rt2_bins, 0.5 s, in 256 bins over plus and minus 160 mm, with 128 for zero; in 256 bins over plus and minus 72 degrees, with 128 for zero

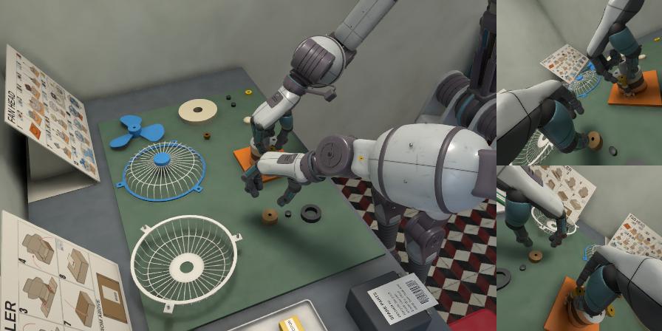R 558 -74 107, -1 0 -100, 100 -5 -1, 10, tips 15 35 153, 24 76 154, 9 55 81. L 632 72 103, 14 -16 -98, -65 73 -21, 44, tips 21 -26 153, 34 -90 154, 9 -90 154. Base. Camera 943 701 844, -28 -68 -68, -92 40 -2

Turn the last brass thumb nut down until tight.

0 128 128 127 129 128 154 255 134 152 122 131 109 122 128 128 132 128 128 128 128 128 128 161 128 128 128 128 128 128 128 128 128 128 128 128
